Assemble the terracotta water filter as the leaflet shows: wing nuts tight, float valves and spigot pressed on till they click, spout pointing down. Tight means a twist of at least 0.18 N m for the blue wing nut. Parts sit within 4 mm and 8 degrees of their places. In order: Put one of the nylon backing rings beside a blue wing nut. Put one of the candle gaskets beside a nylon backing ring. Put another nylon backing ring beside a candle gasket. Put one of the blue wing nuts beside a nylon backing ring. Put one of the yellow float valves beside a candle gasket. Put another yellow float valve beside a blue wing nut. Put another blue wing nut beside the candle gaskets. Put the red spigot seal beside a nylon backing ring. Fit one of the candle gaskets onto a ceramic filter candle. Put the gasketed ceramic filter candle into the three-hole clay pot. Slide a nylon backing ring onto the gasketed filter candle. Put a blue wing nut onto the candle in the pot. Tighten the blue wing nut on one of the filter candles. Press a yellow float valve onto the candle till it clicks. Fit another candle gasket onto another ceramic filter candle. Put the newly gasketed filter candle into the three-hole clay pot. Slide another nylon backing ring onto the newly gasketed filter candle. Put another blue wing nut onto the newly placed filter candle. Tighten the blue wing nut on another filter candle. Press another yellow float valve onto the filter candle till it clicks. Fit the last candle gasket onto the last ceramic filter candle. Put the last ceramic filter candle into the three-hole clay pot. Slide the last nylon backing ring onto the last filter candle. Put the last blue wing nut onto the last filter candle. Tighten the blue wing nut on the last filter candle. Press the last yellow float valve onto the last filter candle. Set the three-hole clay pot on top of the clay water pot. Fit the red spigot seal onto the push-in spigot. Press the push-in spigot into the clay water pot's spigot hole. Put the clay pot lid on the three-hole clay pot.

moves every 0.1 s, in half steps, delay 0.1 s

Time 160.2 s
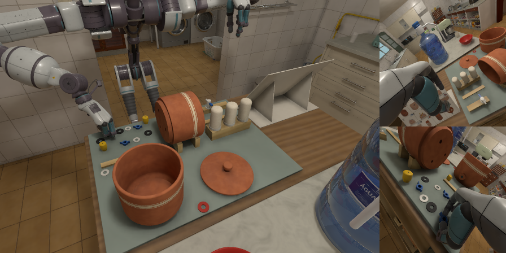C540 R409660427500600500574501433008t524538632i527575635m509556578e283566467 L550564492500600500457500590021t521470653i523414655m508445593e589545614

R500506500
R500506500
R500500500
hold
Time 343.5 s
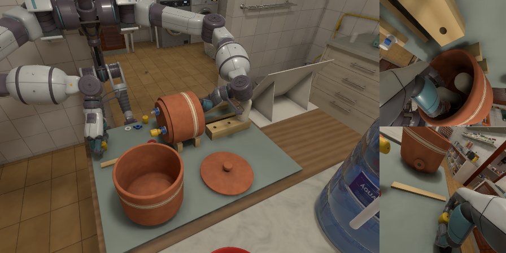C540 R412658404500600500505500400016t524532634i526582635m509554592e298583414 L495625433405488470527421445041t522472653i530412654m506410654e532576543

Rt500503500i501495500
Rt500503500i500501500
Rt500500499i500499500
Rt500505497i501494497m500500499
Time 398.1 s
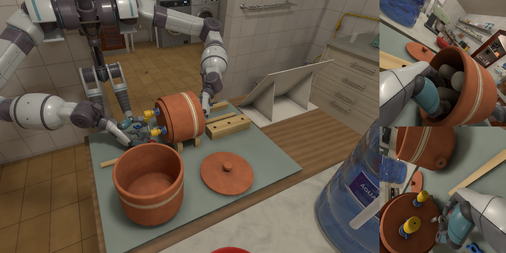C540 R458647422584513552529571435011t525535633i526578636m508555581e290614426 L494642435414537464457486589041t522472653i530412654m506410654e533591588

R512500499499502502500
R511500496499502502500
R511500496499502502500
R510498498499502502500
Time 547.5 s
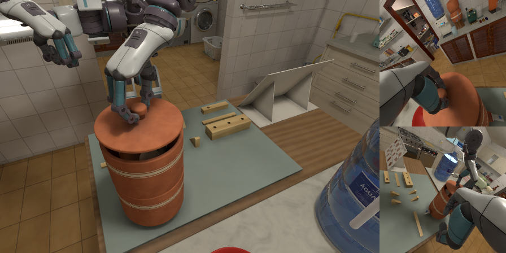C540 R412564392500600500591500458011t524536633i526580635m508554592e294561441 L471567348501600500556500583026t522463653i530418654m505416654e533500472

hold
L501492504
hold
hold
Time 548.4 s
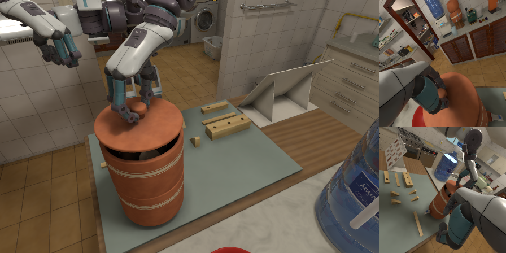C540 R411564392500600500591500458011t524536633i526580635m508554592e294561441 L471567349501600500556500583026t522463653i530418654m505416654e533500472

L500506500501500498500
L500504500
L498506499501500498500
L499506502501500498500
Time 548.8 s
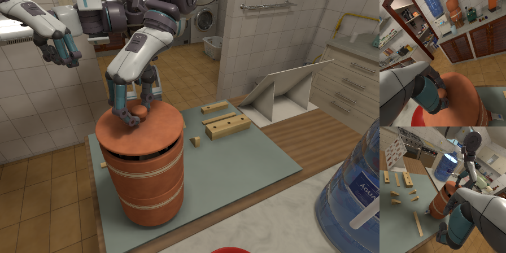C540 R412564392500600500591500458011t524536633i526580635m508554592e294561441 L471569348501600500556499583026t522463653i530418654m505416654e533501471

L499506502
L499504502
L499504502
L499502502
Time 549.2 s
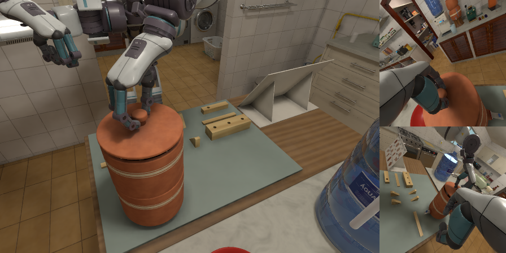C540 R411564392500600500591500458011t524536633i526580635m508554592e294561441 L471572348502600501557498582026t522463653i530418654m505416654e532501471

L499502502
L499502502
L499504502
L501502503
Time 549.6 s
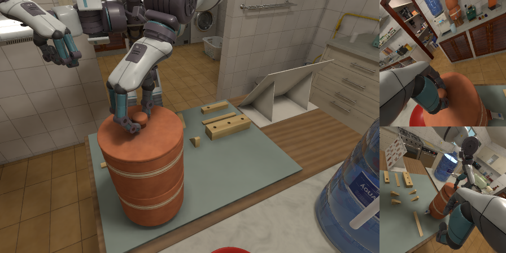C540 R411564392500600500591500458011t524536633i526580635m508554592e294561441 L471574348502600501556498583026t522463653i530418654m505416654e533502470

L501500503
hold
hold
hold
L499498502
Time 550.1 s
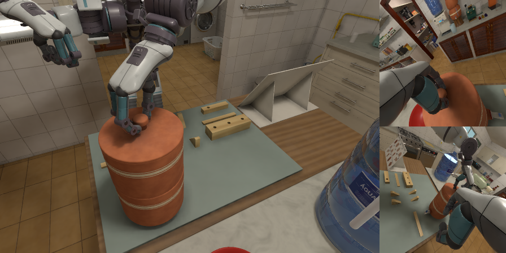C540 R411564392500600500591500458011t524536633i526580635m508554592e294561441 L471575348502600501556498583026t522463653i530418654m505416654e533502470

L499500502
L499502502
L499504502
L500506500
L500494500
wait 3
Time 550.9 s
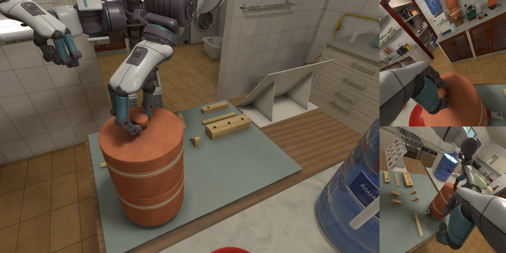C540 R411564393500600500591500458011t524536633i526580635m508554592e294561441 L471575348502600501556498582026t521463653i529418654m505416654e533502470

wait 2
L499500502t501485495i500511497m500506498
Lt500499500i500501500m500501500
Lt500501500i500499500m500499500
hold
Lt500500499i500499500m500499500
Li500499500m500499500
Lt500505500i500495500m500495500
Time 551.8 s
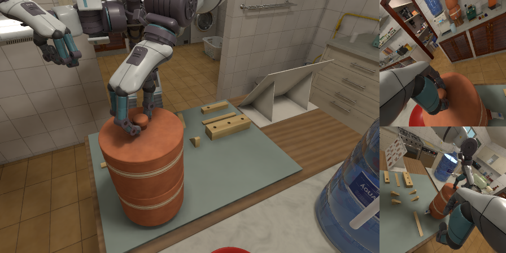C540 R411564393500600500591500458011t524536633i526580635m508554592e294561441 L471575348502600501556498583030t521466653i530416654m505414655e533502470

Lt500512501i500490500m501491500
Lt500514501i500488500m501488500
Lt500510500i500493500m501493500
Lt500504500i500498500m500498500
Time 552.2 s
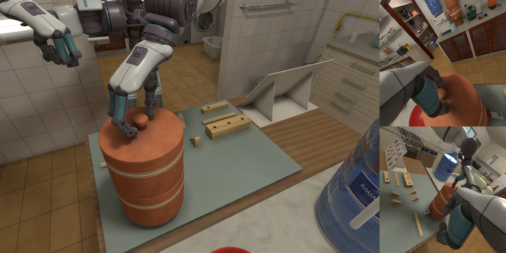C540 R411564393500600500591500458011t524536633i526580635m508554592e294561441 L471575348502600501556498583052t521477653i530405654m506404655e533502470

Lm500502500
L500496500
L500490500
L498480499
L498470499
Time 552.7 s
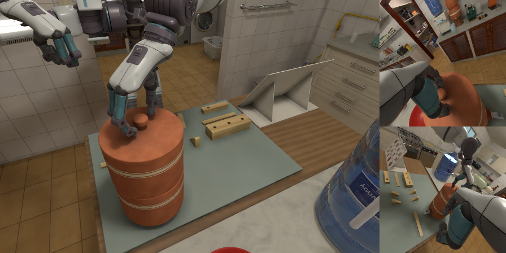C540 R411564393500600500591500458011t524536633i526580635m508554592e294561441 L471574348502600501556498583054t521479653i530405654m506405655e533502470

L500462500
L502456501
L505460504
L511468510497500501500
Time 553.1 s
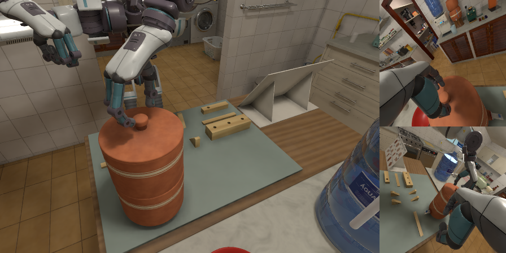C540 R411564393500600500591500458011t524536633i526580635m508554592e294561441 L471567348502600501556498583054t521479653i530405654m506405655e532500471

L530480528492500505500
L555490552483500511500
L577494569479502516500
L585496576479502518500
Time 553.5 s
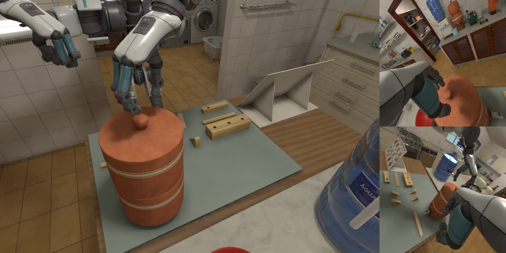C540 R411564392500600500591500458011t524536633i526580635m508554592e294561441 L476562353499600495556505582054t521479653i530405654m506405655e541497479

L583498575479500518500
L580498572479500516500
L575498568479502516500
L574498565480502514500
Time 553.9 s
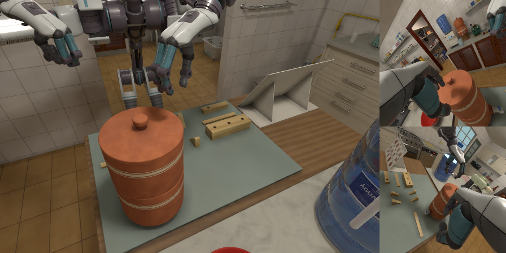C540 R412564393500600500591500458011t524536633i526580635m508554592e294561441 L493561368488597478555525580054t521479653i530405654m506405655e564499500

L564500557484500513500
L548500543490500511500
L527500525493502506500
L510500508
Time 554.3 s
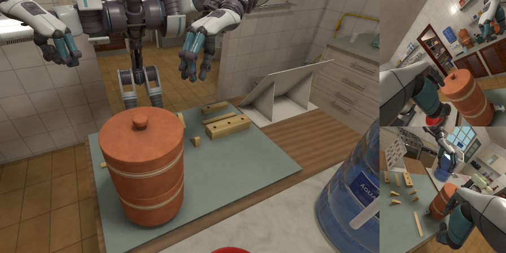C540 R412564393500600500591500458011t524536633i526580635m508554592e294561441 L505561379479592466552539576054t521479653i530405654m506405655e579509518

L500502500
hold
hold
hold
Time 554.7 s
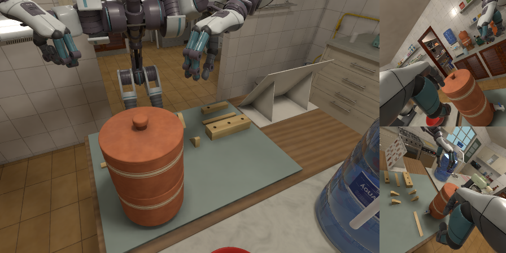C540 R411564392500600500591500458011t524536633i526580635m508554592e294561441 L506561380478591466553541575054t521479653i530405654m506405655e581511520

hold
L503500499
hold
L501500498
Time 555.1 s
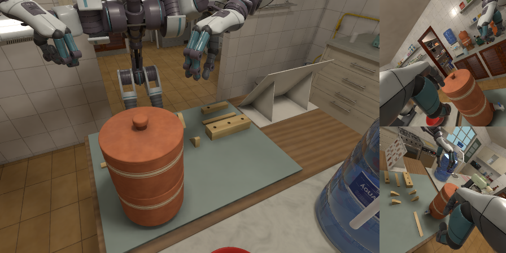C540 R412564393500600500591500458011t524536633i526580635m508554592e294561441 L507561380478591466553541575054t521479653i530405654m506405655e581511520

hold
hold
hold
hold
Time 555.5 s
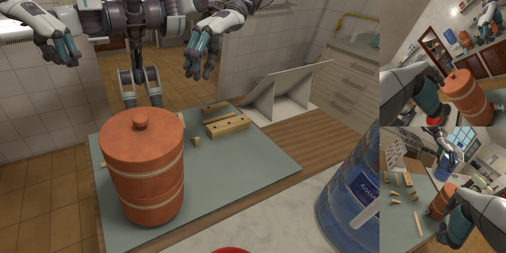C540 R411564393500600500591500458011t524536633i526580635m508554592e294561441 L507561380478591466553541575054t521479653i530405654m506405655e581511519

hold
hold
hold
hold
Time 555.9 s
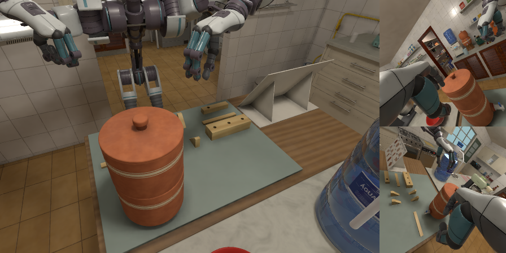C540 R411564393500600500591500458011t524536633i526580635m508554592e294561441 L507561380478591466553541575054t521479653i530405654m506405655e581511519

done
